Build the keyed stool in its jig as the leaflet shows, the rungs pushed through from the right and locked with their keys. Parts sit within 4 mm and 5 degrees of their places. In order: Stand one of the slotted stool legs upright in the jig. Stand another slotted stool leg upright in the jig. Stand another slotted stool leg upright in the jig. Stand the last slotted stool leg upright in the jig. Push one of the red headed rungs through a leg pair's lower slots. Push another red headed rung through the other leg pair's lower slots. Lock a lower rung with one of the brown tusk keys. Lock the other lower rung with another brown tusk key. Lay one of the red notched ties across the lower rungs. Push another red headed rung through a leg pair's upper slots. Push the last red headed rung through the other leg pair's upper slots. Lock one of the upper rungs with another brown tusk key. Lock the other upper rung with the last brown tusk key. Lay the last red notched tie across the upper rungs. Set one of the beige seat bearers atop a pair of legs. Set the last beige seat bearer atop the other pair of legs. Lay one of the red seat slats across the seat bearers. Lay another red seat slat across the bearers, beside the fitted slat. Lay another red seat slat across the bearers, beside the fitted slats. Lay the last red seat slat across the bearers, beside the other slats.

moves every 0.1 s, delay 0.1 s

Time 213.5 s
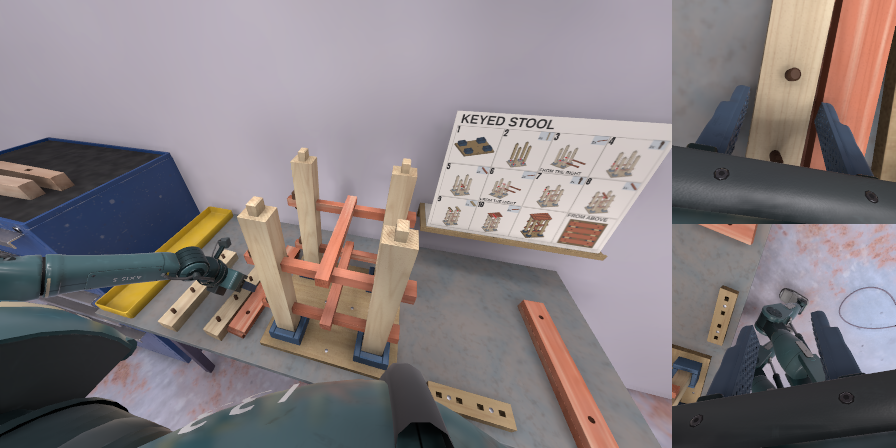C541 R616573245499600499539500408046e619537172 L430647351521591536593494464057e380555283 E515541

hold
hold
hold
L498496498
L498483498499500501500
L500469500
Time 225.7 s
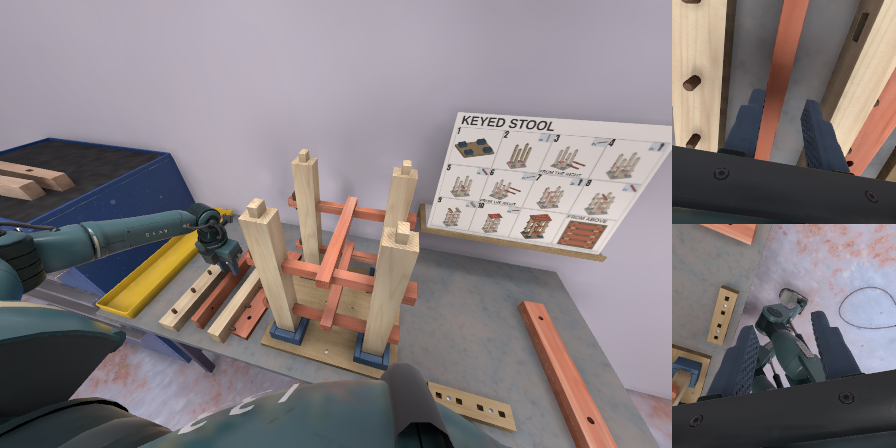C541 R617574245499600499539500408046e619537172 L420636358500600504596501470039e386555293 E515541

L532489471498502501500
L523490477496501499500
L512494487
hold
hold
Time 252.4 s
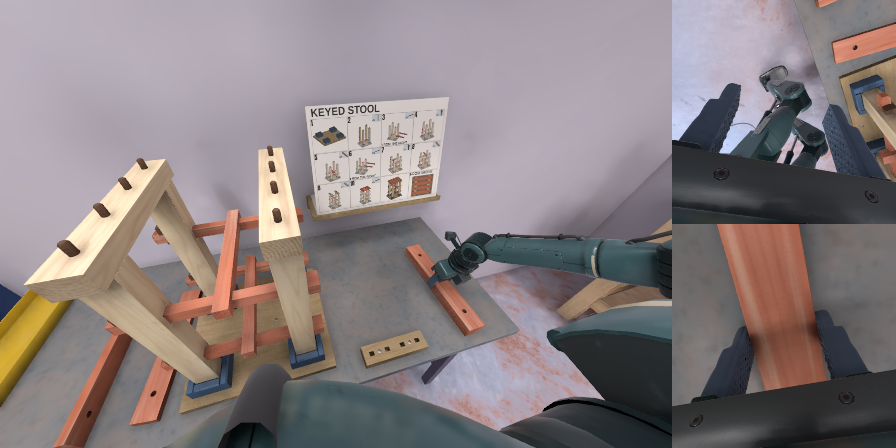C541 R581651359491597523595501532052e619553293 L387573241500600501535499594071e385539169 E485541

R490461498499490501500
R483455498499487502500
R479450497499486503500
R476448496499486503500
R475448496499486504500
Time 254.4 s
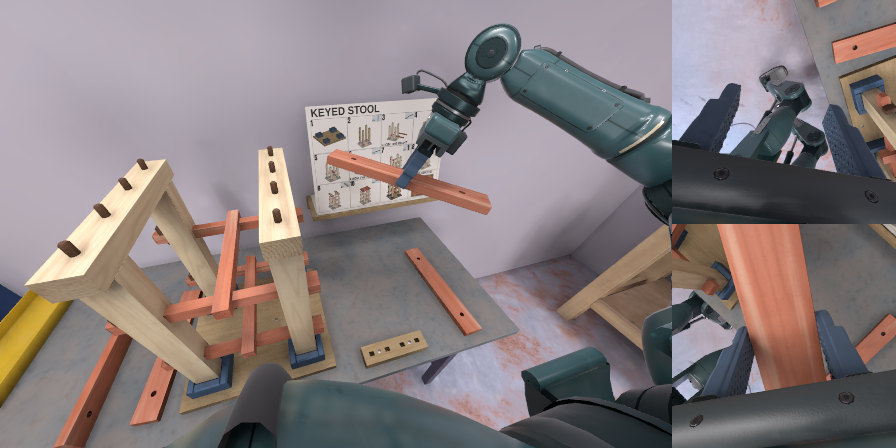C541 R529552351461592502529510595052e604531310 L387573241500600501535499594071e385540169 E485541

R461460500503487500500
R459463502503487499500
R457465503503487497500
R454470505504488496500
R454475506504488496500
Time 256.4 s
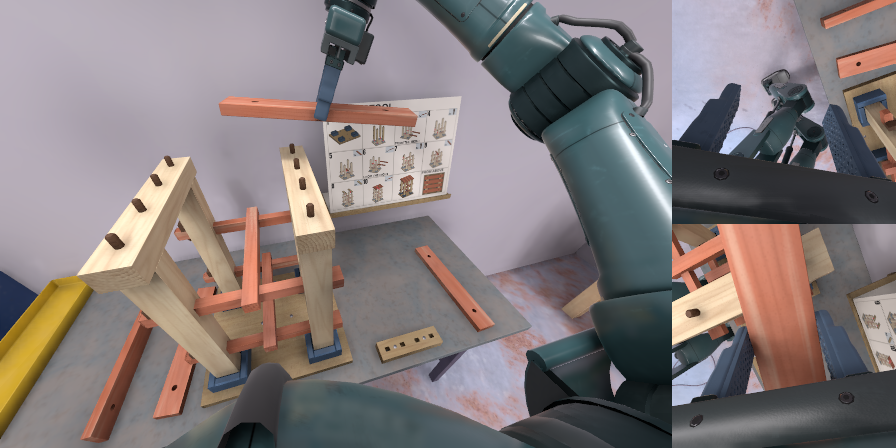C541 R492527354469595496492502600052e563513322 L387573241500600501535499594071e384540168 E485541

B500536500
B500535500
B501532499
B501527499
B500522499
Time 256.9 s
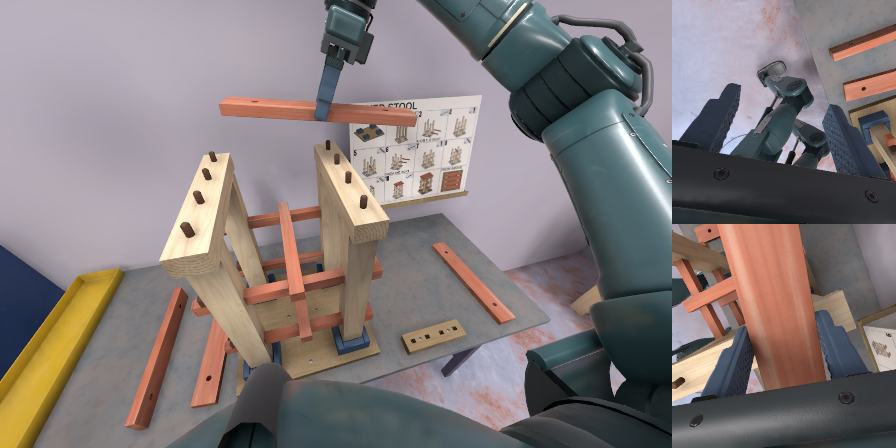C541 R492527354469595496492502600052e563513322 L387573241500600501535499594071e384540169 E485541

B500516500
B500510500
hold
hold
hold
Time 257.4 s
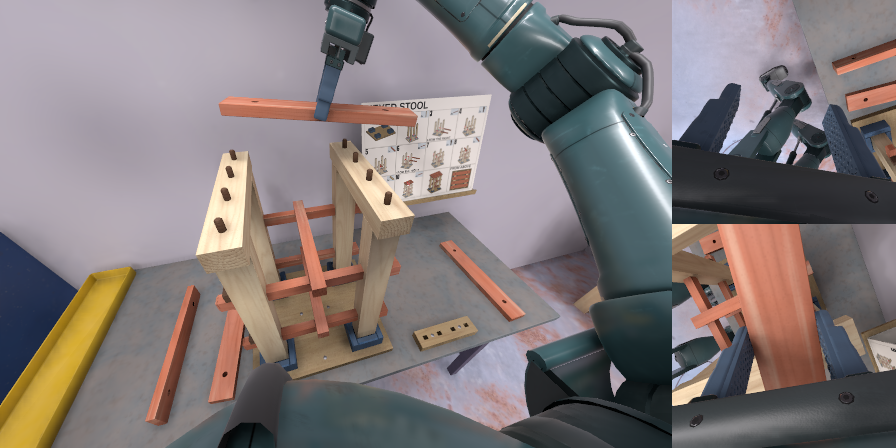C541 R492527354469595496492502600052e565513322 L387573241500600501535499594071e386540169 E485541

hold
hold
hold
hold
R490504501500497499500
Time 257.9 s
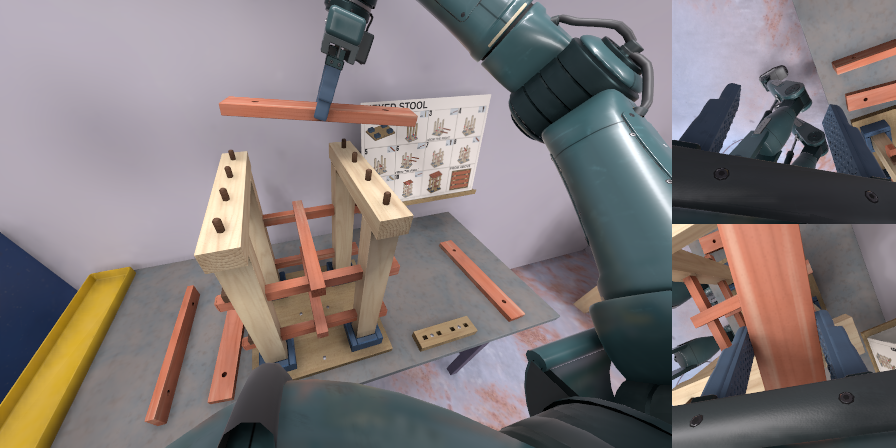C541 R492527354469595496492502600052e565513322 L387573241500600501535499594071e385540169 E485541

R478509502500493499500
R468515505500490497500
R465518508502488496500
R471519509503489497500
R481516509503492498500
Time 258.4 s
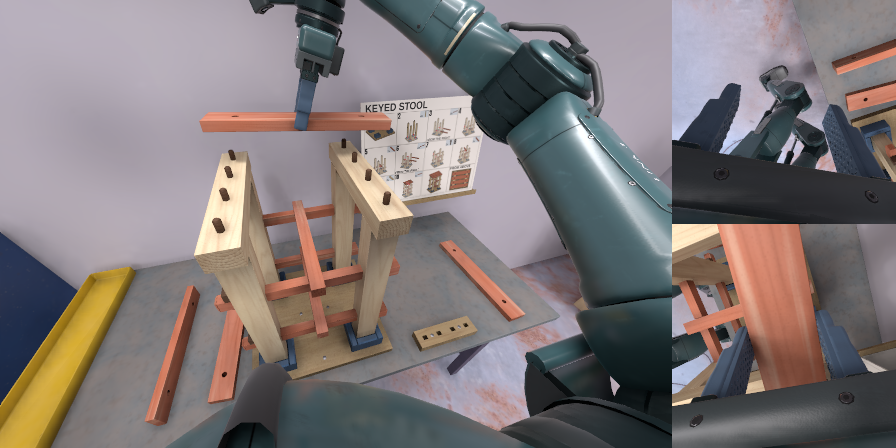C541 R479534356474596493477501597052e548514323 L387573241500600501535499594071e386539169 E485541

R492509506501495499500
hold
hold
hold
hold
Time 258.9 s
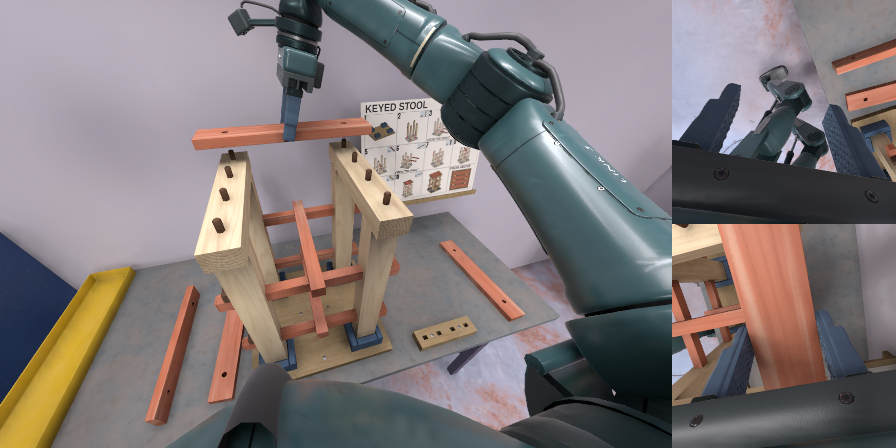C541 R476537358476597492471500596052e545515323 L387573241500600501535499594071e385540169 E485541

R500503499
R501507498501500499500
R501510499
R501510500
R500511500
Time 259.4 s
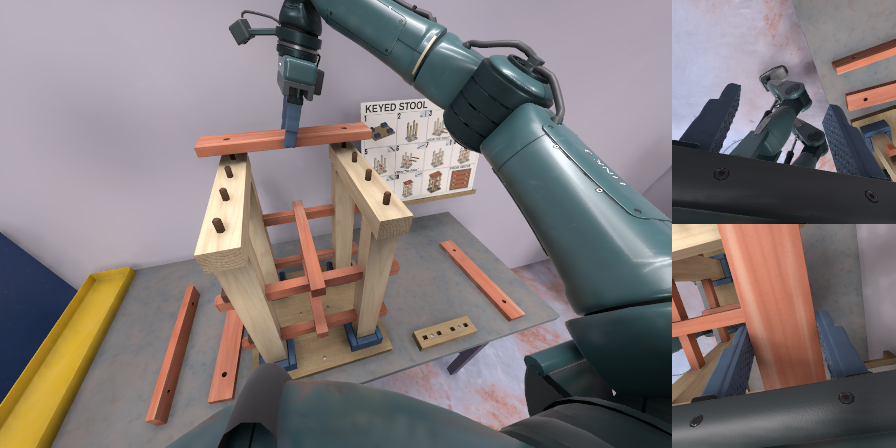C541 R476541358477597493471500596052e547517324 L387573241500600501535499594071e385540169 E485541

R500513500
R500513499e506505502
R500511499e505503501
R500507500
R500507500
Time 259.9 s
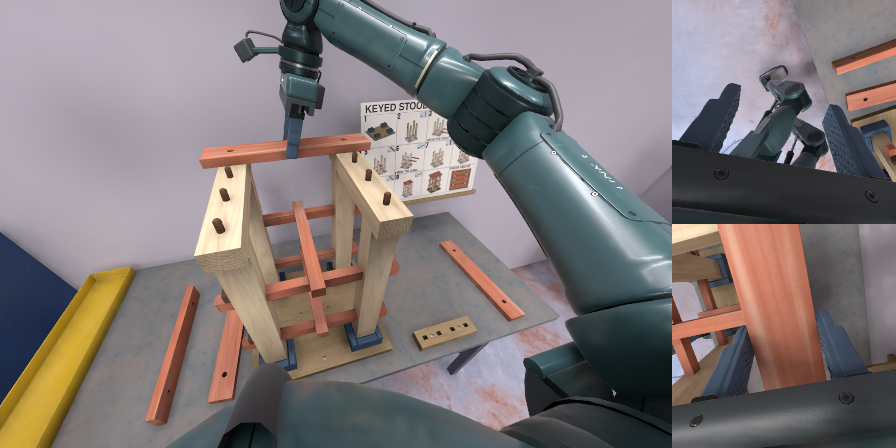C541 R476545358476597493471500596052e548519325 L387573241500600501535499594071e385540169 E485541

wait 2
R500503500
R500501500500500500510
R500500500500500500509
R500500500
hold
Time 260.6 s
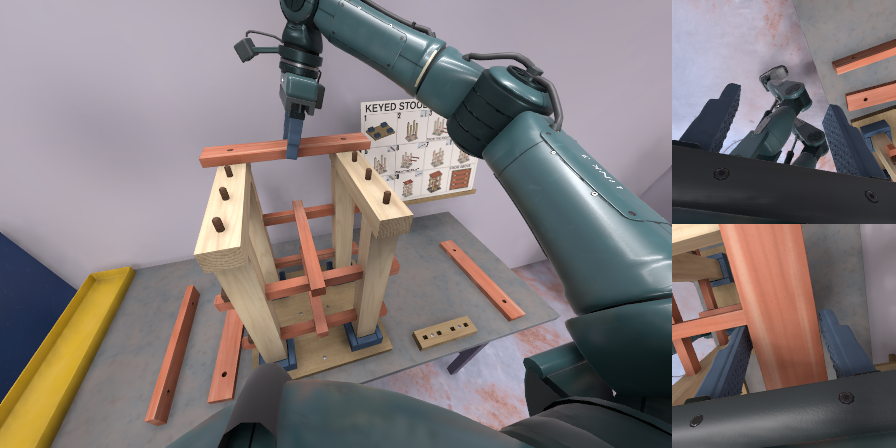C541 R476545358476597493471500596061e548519324 L387572241500600501535499594071e385539169 E485541

hold
hold
R500486500
R502472500
R510464501
R522469502501501501514
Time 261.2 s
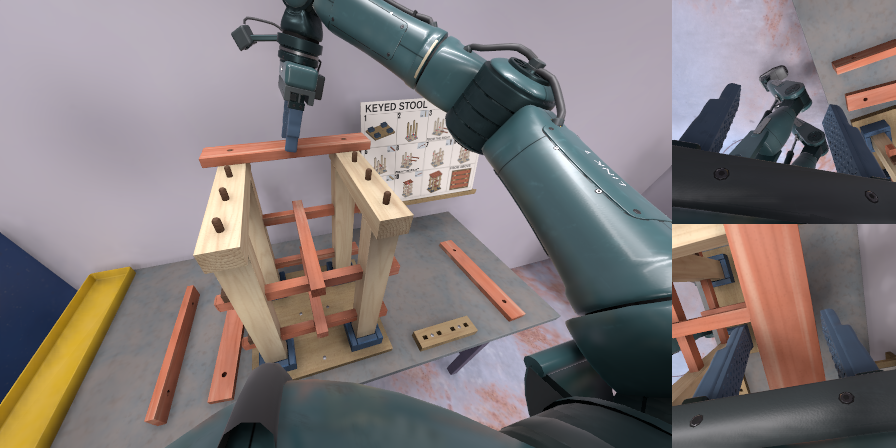C541 R477538358476597493471500596061e547514323 L387572241500600501535499594071e385540169 E485541

R538480504502501503500
R550491504502501504500e551503501
R555500505502501505500e558509499
R555504505503501505500e557512495
R554509506503501505500e554516492
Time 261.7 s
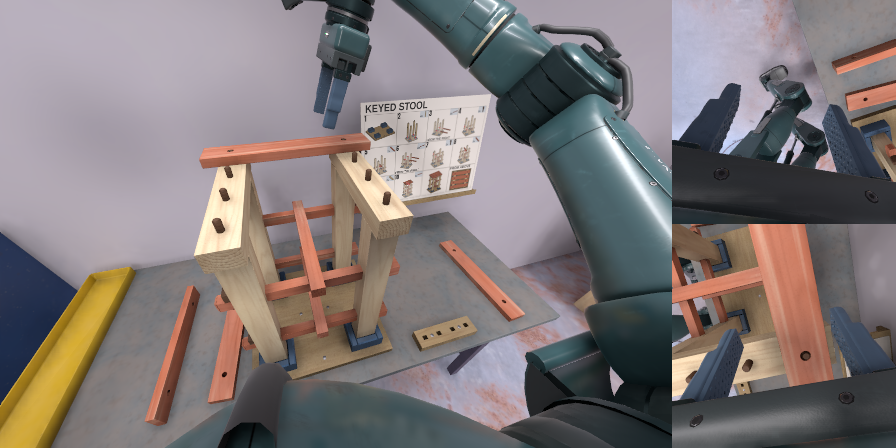C541 R499531360470595497473495596075e571516322 L387573241500600501535499594071e385540169 E485541

R553512506502501505500
R552517506502501504500
R550520505502501504500
R549524505502501503500
R548527504501501503500
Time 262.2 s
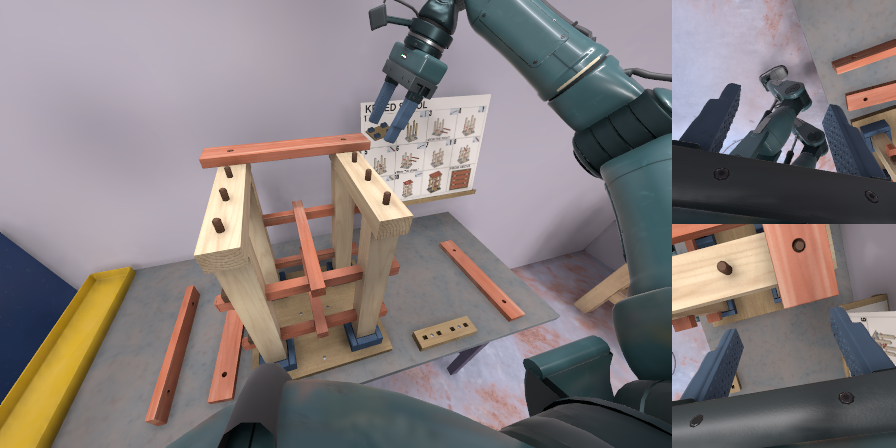C541 R526539364462592502476488596075e595527316 L387573241500600501535499594071e386540169 E485541

R546531505500503502500
R544533504499507501500e531514477
R543535504498511500500
R543536503497514499500
R542538504496517498500
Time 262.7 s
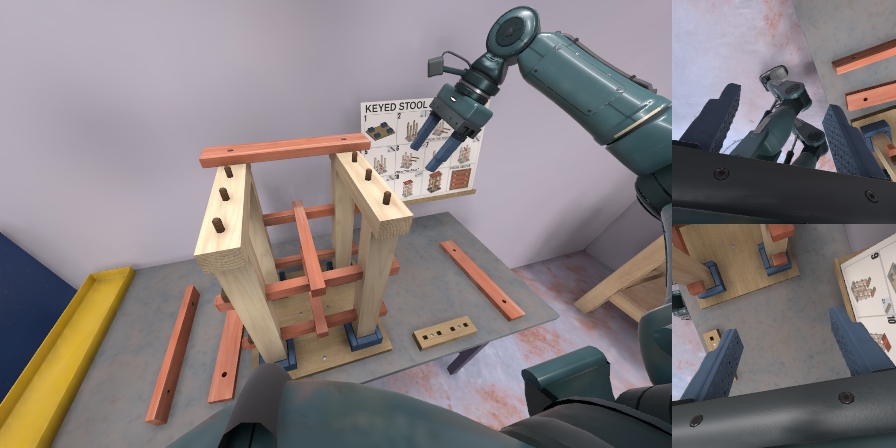C541 R549556366460592506488488599075e611535304 L387573241500600501535499594071e385540169 E485541

R542539503496519498500
R542539503495520497500
R542539502495521497500
R542540502495523497500
R542540501496524497500
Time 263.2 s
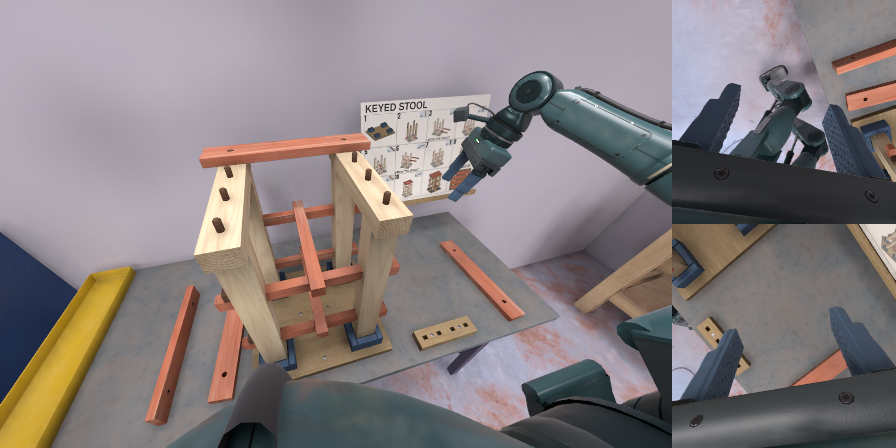C541 R571576368467594511523496597075e620540294 L387573241500600501535499594071e385540169 E485541

R542540501496524497500
R542540501496524497500
R542540501496524497500
R542539501497524497500
R542541500498524497500
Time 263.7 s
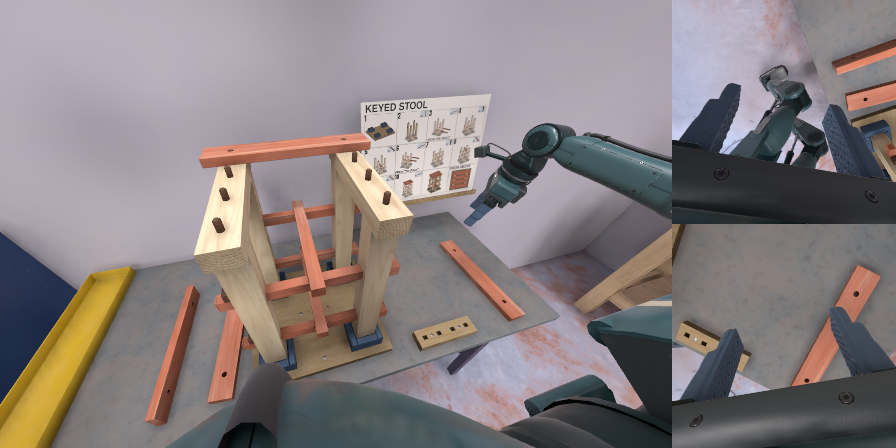C541 R593597369478596516562501579075e624543287 L387573241500600501535499594071e385540169 E485541

R540542500499523498500
R537544499499522498500
R535545499500521499500
R529548500500519499500
R523549500501517500500e496508507
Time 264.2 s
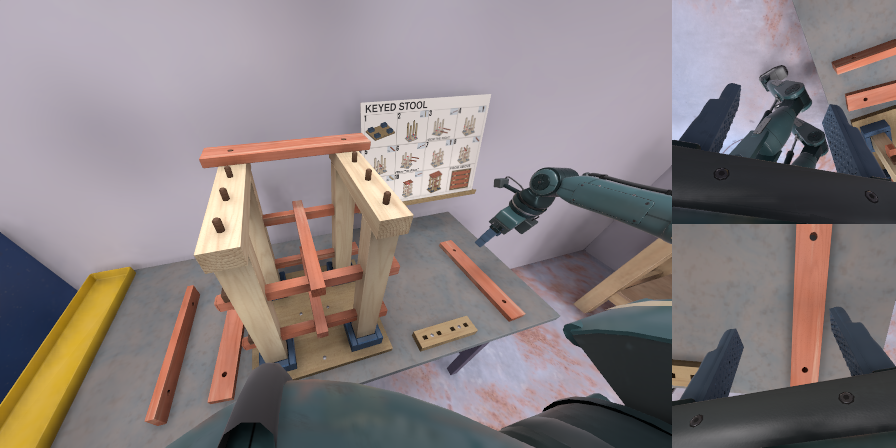C541 R612619369489597521588500548075e624546286 L387573241500600501535499594071e385540169 E485541

R514544500501513500500e494508509
R507531501501509500500
R502519500
R500507500501501500500
hold
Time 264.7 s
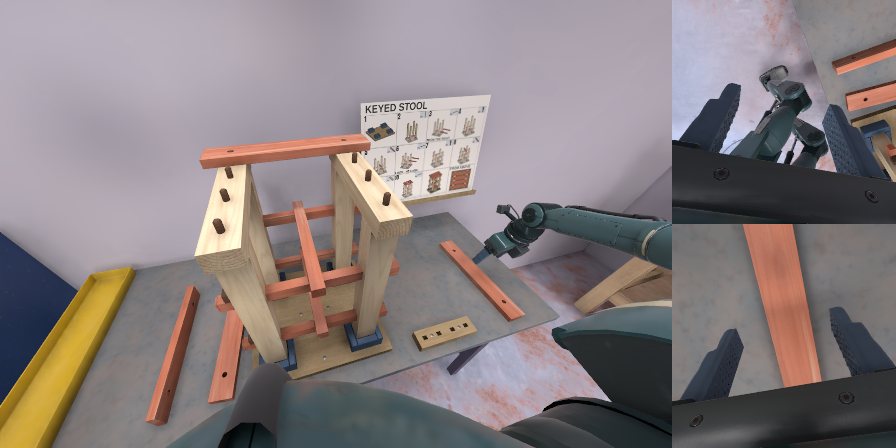C541 R618637369492597523595500532075e622550289 L387573241500600501535499594071e386540169 E485541

R500499499500500500500
R500501500e501505499 Le498506502
R500511501
R499522501
R499529501
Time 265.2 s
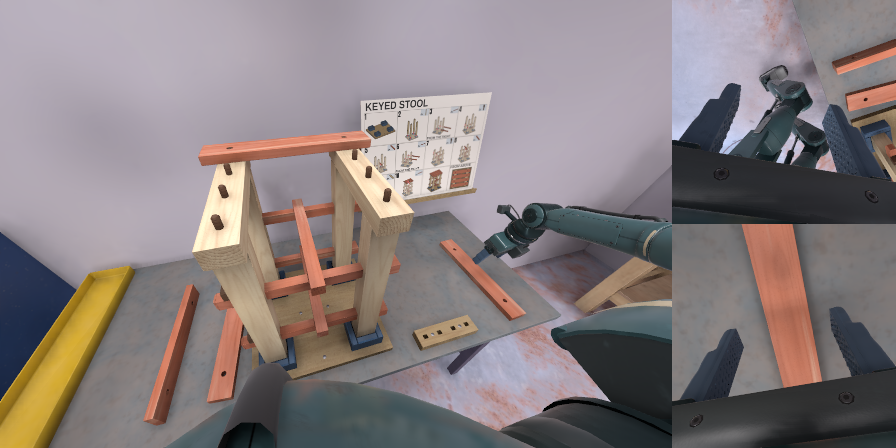C541 R618638369492597523595500533075e621551290 L387571241500600501535499594071e385539169 E485541

R500533500
R500531500
R500527500
R500521500
R501515500
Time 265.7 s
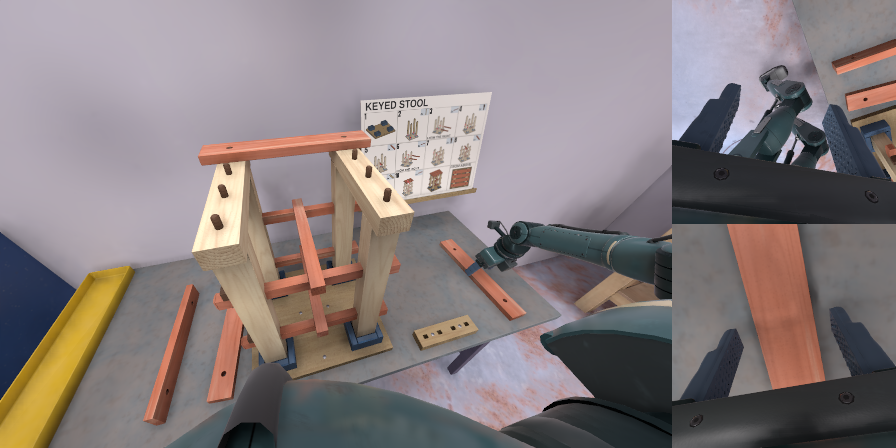C541 R617653370492597523595500533075e616559294 L387571241500600501535499594071e385539169 E485541

R500508500
hold
R500500500
R501500500500500500460
R501500500500500500460
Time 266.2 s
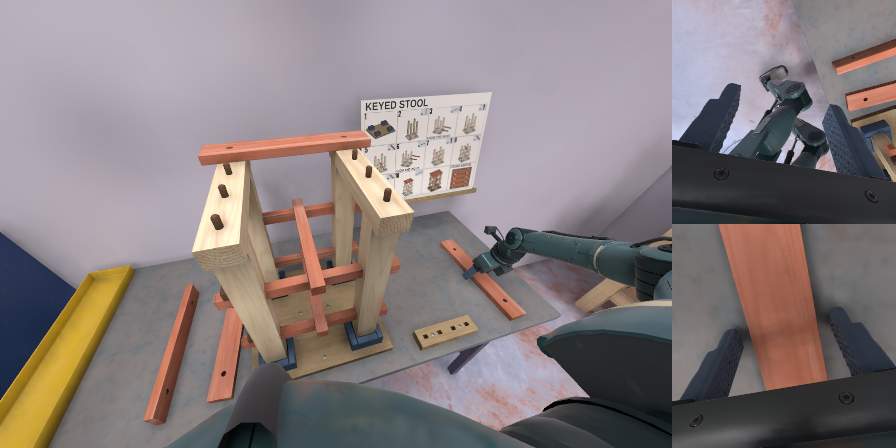C541 R617656370492597523595500533073e615560295 L387571241500600501535499594071e385539169 E485541

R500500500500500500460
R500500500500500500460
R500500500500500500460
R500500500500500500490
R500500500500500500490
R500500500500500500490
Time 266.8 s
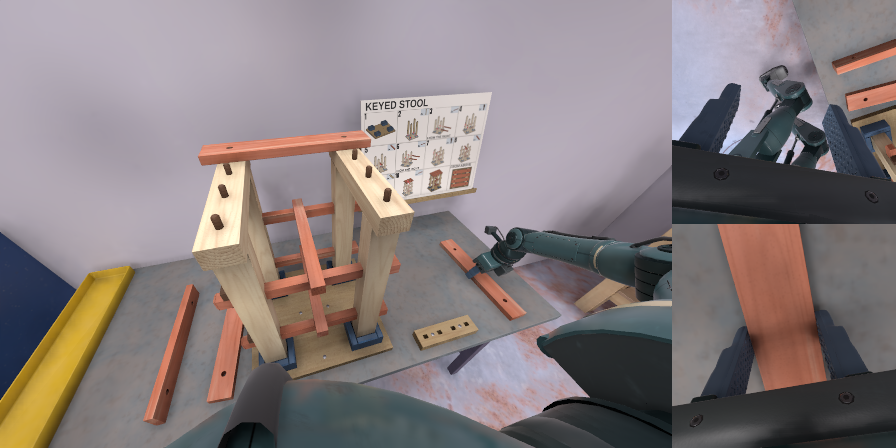C541 R617657370492597523595500533052e615560295 L387571241500600501535499594071e385539169 E485541

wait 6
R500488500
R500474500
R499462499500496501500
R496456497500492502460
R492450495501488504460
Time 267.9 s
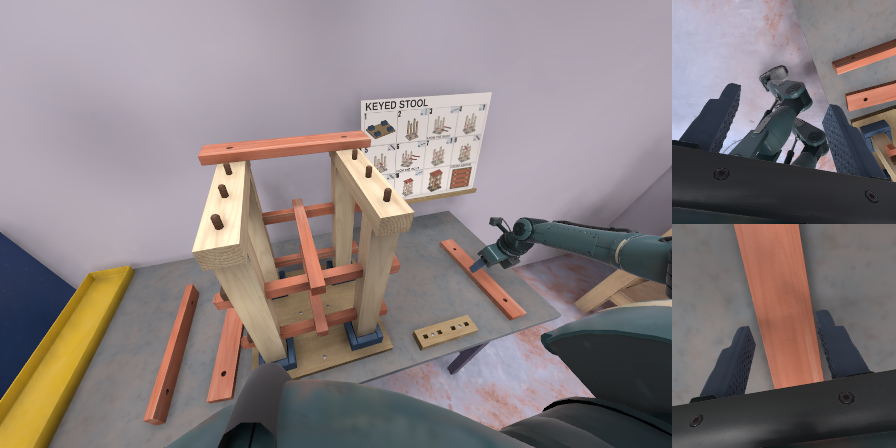C541 R617643369490597523593501537050e620553291 L387571241500600501535499594071e385539169 E485541

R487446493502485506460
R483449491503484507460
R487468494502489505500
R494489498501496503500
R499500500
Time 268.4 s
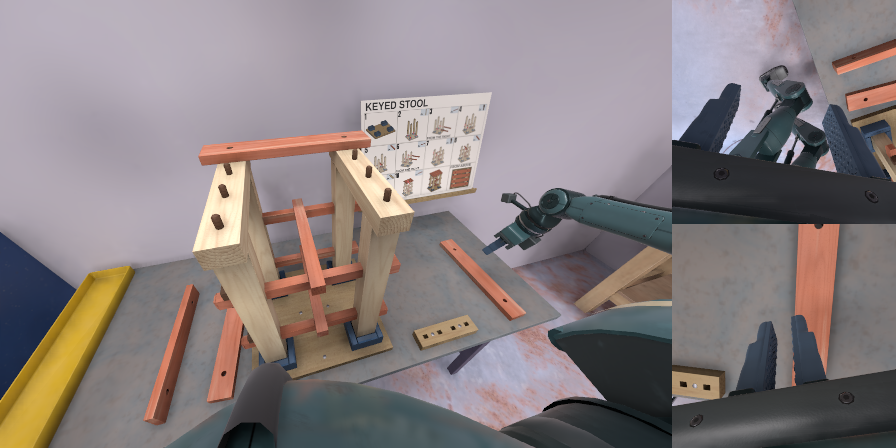C541 R611623366477595523583507555005e626546283 L387571241500600501535499594071e385539169 E485541

hold
hold
R506511505499508497540
R512522510498515495540
R515529510497517494540
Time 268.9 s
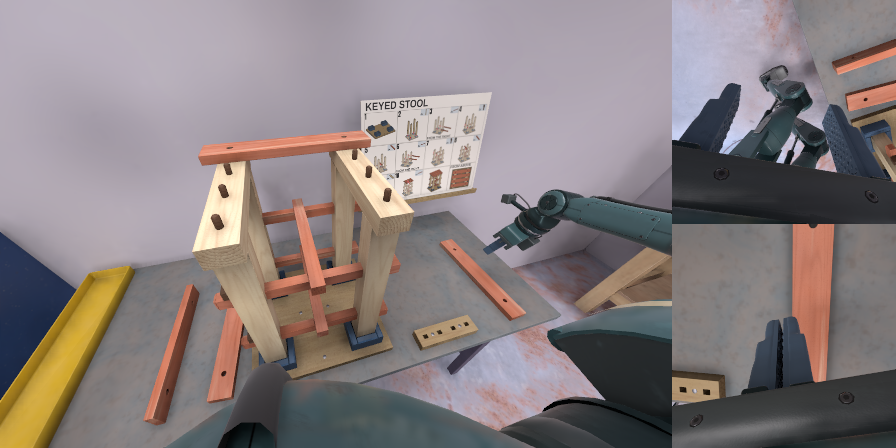C541 R614628368483595524589505546011e624547285 L387571241500600501535499594071e385539169 E485541

R514527506497515494540
R508517503498509496540
R503506501500504498540
R500501500500501499536
hold
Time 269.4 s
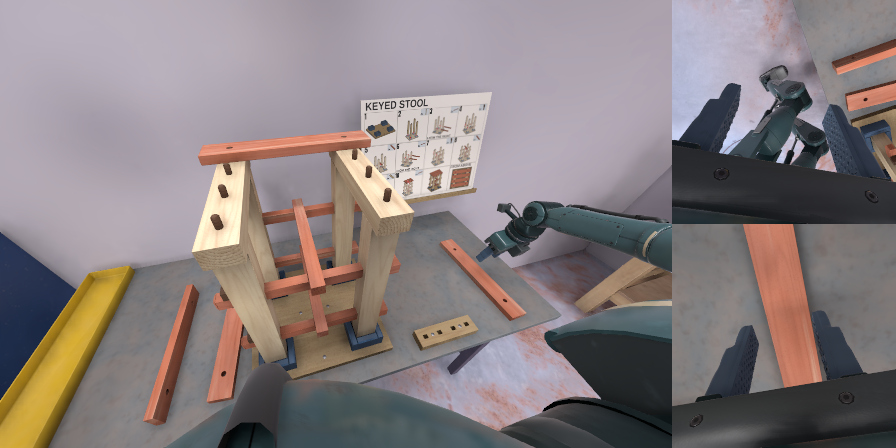C541 R617635370492597523595500532056e622551288 L387571241500600501535499594071e385539169 E485541

hold
hold
hold
R500511500
R501523500
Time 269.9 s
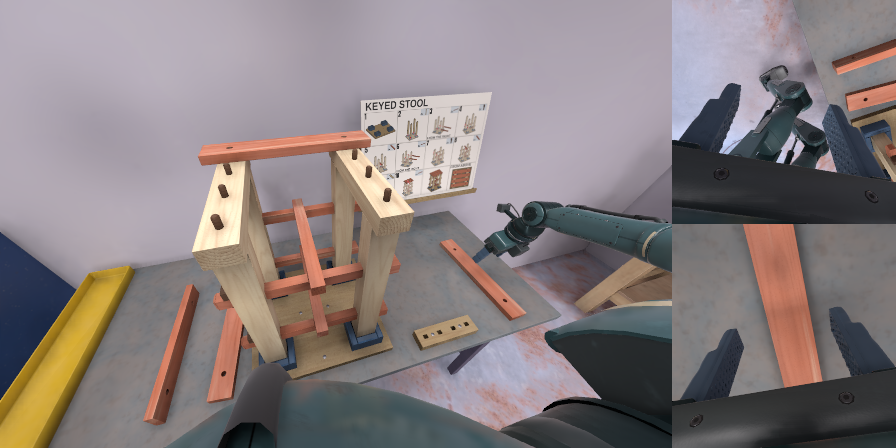C541 R617636370492597523595500532074e622551289 L387571241500600501535499594071e385539169 E485541

R500532500
R500532500
R500531499
R501528500
R501522500
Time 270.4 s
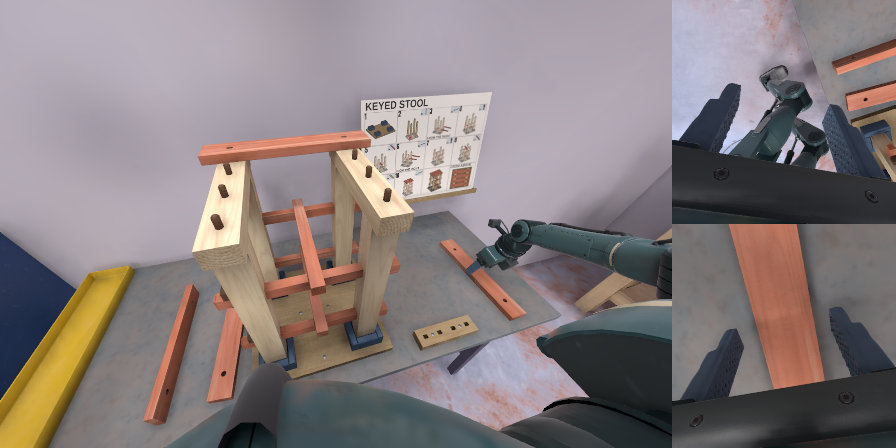C541 R617652370492597523595500533074e617559293 L387571241500600501535499594071e385539169 E485541

R500515500
R500507500
hold
hold
R500500500500500500460
R500500500500500500460
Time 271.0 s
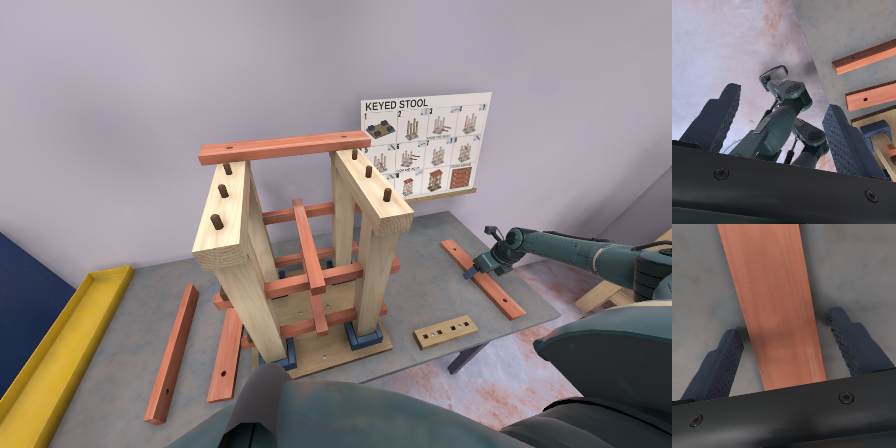C541 R617657370492597523595500533074e615562294 L387571241500600501535499594071e385539169 E485541

R500500500500500500460
R500500500500500500460
R500500500500500500460
R500500500500500500490
R500500500500500500490
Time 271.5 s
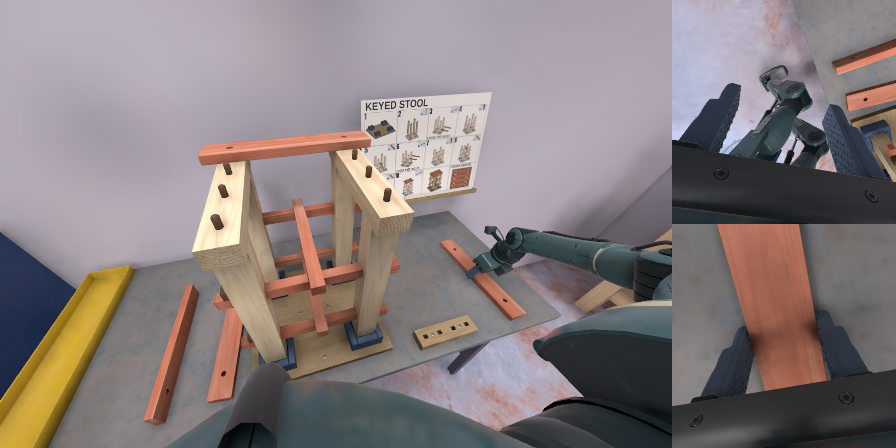C541 R617657370492597523595500533052e615562294 L387571241500600501535499594071e385539169 E485541

R500500500500500500490
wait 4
R500488500
R500475500
R499463500501500501500
R495457498501499502500
R489452496502498503500
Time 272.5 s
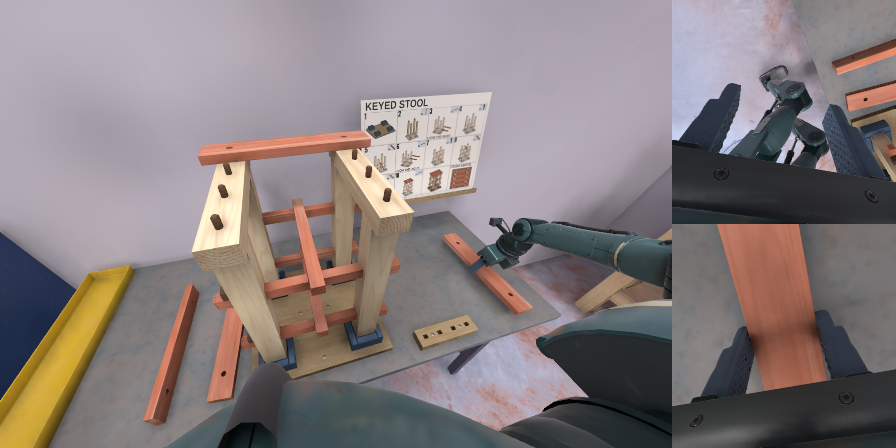C541 R617644369491597524594501533052e620554290 L387571241500600501535499594071e385539169 E485541

R483447494502497505500
R477447491503496507500
R473448490504495509500
R470451489505494510500
R467450489505492511500
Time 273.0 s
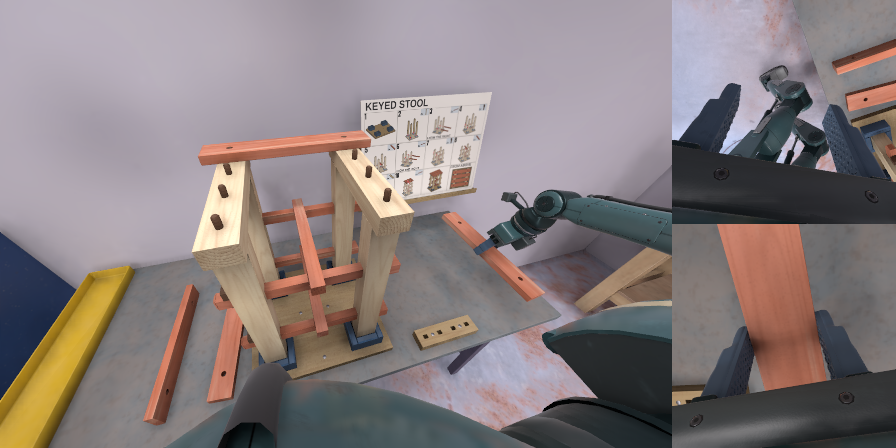C541 R605617365477593529591510540052e628543278 L387571241500600501535499594071e385539169 E485541

R466452488506489512500
R464452488507486512500
R463452488508484512500
R463453487508483512500e504496486
R462453487509483511500e503498489
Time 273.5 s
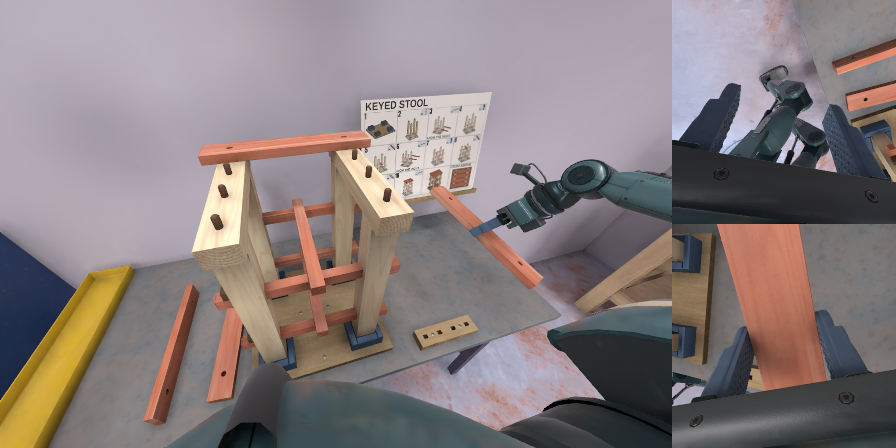C541 R587592358452582530575521563052e631536268 L387571241500600501535499594071e385539169 E485541

R461454487510482511500e502500491
R460453488511482510500
R461454489511482509500
R461455490512483507500
R460456490512483506500
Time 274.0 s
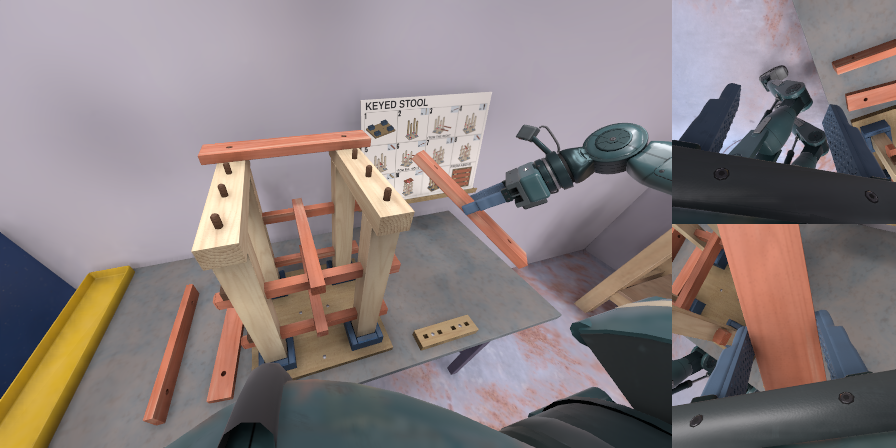C541 R567569351431567526548516586052e631537266 L387571241500600501535499594071e385539169 E485541

R459457490512484504500
R459458491512484502500
R459461492511485499500
R458463493510486496500
R456465495509488493500
